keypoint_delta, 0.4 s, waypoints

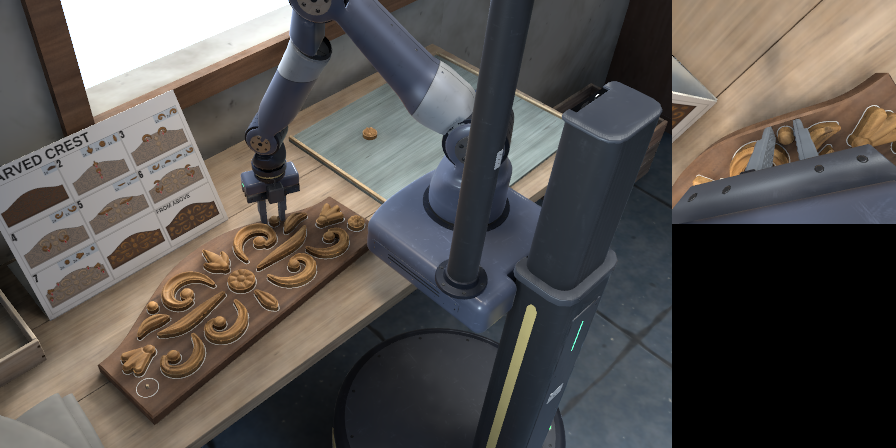R -130 1096 1132, 0 100 0, 94 0 35, 29. Base. Camera 1136, 0 70 71, 100 0 0

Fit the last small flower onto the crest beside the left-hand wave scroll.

R500492501504500501495500498
